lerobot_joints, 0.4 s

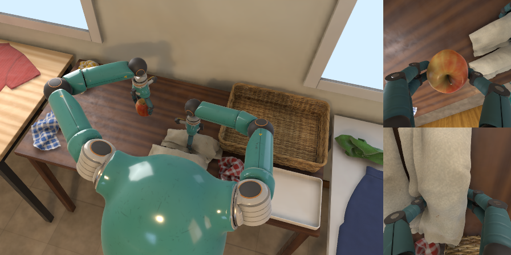R joints 87 20 -83 77 78 -77 75, 449 47 781, 0 0 -100, 100 3 0, 65, tips 0 -44 145, 12 37 147, -12 39 147. L joints 80 73 -66 105 -90 86 -72, 464 277 926, 0 0 -100, -53 -85 0, 66, tips 0 43 145, 12 -40 147, -12 -39 146. Torso joints 466. Base. Camera -362 -167 2050, 56 15 -81, 28 -96 2
{"right_j1.pos": 87.0, "right_j2.pos": 19.7, "right_j3.pos": -82.6, "right_j4.pos": 77.4, "right_j5.pos": 77.8, "right_j6.pos": -77.0, "right_j7.pos": 75.2, "right_grip.pos": 52, "right_thumb_x.pos": 0.0, "right_thumb_y.pos": -44.2, "right_thumb_z.pos": 145.3, "right_index_x.pos": 11.5, "right_index_y.pos": 37.2, "right_index_z.pos": 146.5, "right_middle_x.pos": -11.5, "right_middle_y.pos": 38.8, "right_middle_z.pos": 146.8, "left_j1.pos": 80.0, "left_j2.pos": 73.1, "left_j3.pos": -65.6, "left_j4.pos": 105.4, "left_j5.pos": -89.5, "left_j6.pos": 86.1, "left_j7.pos": -72.0, "left_grip.pos": 52, "left_thumb_x.pos": 0.0, "left_thumb_y.pos": 43.3, "left_thumb_z.pos": 145.1, "left_index_x.pos": 11.5, "left_index_y.pos": -40.2, "left_index_z.pos": 146.5, "left_middle_x.pos": -11.5, "left_middle_y.pos": -38.9, "left_middle_z.pos": 146.5, "t1.pos": 466.4, "forward.pos": 0.0, "left.pos": 0.0, "turn_left.pos": 0.0}

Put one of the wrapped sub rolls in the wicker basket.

{"right_j1.pos": 87.0, "right_j2.pos": 19.7, "right_j3.pos": -82.6, "right_j4.pos": 77.4, "right_j5.pos": 77.8, "right_j6.pos": -76.9, "right_j7.pos": 75.2, "right_grip.pos": 40, "right_thumb_x.pos": 0.0, "right_thumb_y.pos": -43.1, "right_thumb_z.pos": 145.4, "right_index_x.pos": 11.5, "right_index_y.pos": 31.8, "right_index_z.pos": 146.6, "right_middle_x.pos": -11.5, "right_middle_y.pos": 33.9, "right_middle_z.pos": 146.8, "left_j1.pos": 80.1, "left_j2.pos": 73.1, "left_j3.pos": -65.6, "left_j4.pos": 105.5, "left_j5.pos": -89.5, "left_j6.pos": 86.2, "left_j7.pos": -72.0, "left_grip.pos": 40, "left_thumb_x.pos": 0.0, "left_thumb_y.pos": 33.5, "left_thumb_z.pos": 144.2, "left_index_x.pos": 11.5, "left_index_y.pos": -33.9, "left_index_z.pos": 146.1, "left_middle_x.pos": -11.5, "left_middle_y.pos": -29.6, "left_middle_z.pos": 145.4, "t1.pos": 466.4, "forward.pos": 0.0, "left.pos": -0.1, "turn_left.pos": 0.0}
